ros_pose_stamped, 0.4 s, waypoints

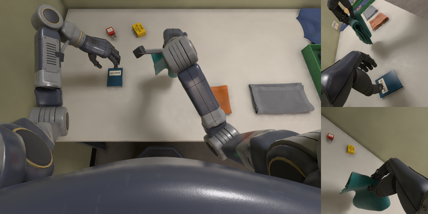R 496 -30 207, 24 0 -97, 97 0 24, 5, tips 15 30 126, 23 49 125, 5 50 126, -13 47 121, -28 49 110. L 487 221 133, 0 0 -100, -4 100 0, 49, tips 14 -15 125, 21 -79 126, 4 -79 126, -13 -80 122, -28 -82 109. Base. Head 0 69. Camera 90 1 683, 36 0 -93, 0 -100 0
right_pose: {position: {x: 0.4961, y: -0.0297, z: 0.2072}, orientation: {x: 0.703, y: 0.701, z: 0.087, w: 0.085}}
right_gripper: {position: 0.0046}
right_thumb: {thumb_x: 0.0152, thumb_y: 0.0300, thumb_z: 0.1258}
right_index: {index_x: 0.0228, index_y: 0.0495, index_z: 0.1254}
right_middle: {middle_x: 0.0048, middle_y: 0.0499, middle_z: 0.1257}
right_ring: {ring_x: -0.0126, ring_y: 0.0469, ring_z: 0.1214}
right_little: {little_x: -0.0281, little_y: 0.0493, little_z: 0.1097}
left_pose: {position: {x: 0.4866, y: 0.2212, z: 0.1326}, orientation: {x: 0.022, y: -1.000, z: 0.001, w: 0.001}}
left_gripper: {position: 0.0494}
left_thumb: {thumb_x: 0.0145, thumb_y: -0.0149, thumb_z: 0.1245}
left_index: {index_x: 0.0212, index_y: -0.0791, index_z: 0.1257}
left_middle: {middle_x: 0.0039, middle_y: -0.0793, middle_z: 0.1256}
left_ring: {ring_x: -0.0128, ring_y: -0.0796, ring_z: 0.1219}
left_little: {little_x: -0.0279, little_y: -0.0816, little_z: 0.1095}
base: {forward: 0.0000, left: 0.0000, turn_left: 0.000}
head: {pan: -0.001, tilt: 1.200}

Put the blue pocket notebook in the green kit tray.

right_pose: {position: {x: 0.4960, y: -0.0297, z: 0.2073}, orientation: {x: 0.703, y: 0.701, z: 0.087, w: 0.084}}
right_gripper: {position: 0.0000}
right_thumb: {thumb_x: 0.0182, thumb_y: 0.0662, thumb_z: 0.1114}
right_index: {index_x: 0.0195, index_y: 0.0329, index_z: 0.1181}
right_middle: {middle_x: 0.0046, middle_y: 0.0414, middle_z: 0.1211}
right_ring: {ring_x: -0.0124, ring_y: 0.0471, ring_z: 0.1216}
right_little: {little_x: -0.0276, little_y: 0.0496, little_z: 0.1097}
left_pose: {position: {x: 0.4921, y: 0.2227, z: 0.1141}, orientation: {x: 0.022, y: -1.000, z: 0.001, w: 0.001}}
left_gripper: {position: 0.0613}
left_thumb: {thumb_x: 0.0152, thumb_y: -0.0097, thumb_z: 0.1245}
left_index: {index_x: 0.0212, index_y: -0.0843, index_z: 0.1257}
left_middle: {middle_x: 0.0039, middle_y: -0.0839, middle_z: 0.1256}
left_ring: {ring_x: -0.0128, ring_y: -0.0847, ring_z: 0.1219}
left_little: {little_x: -0.0269, little_y: -0.0865, little_z: 0.1095}
base: {forward: -0.0001, left: 0.0000, turn_left: 0.000}
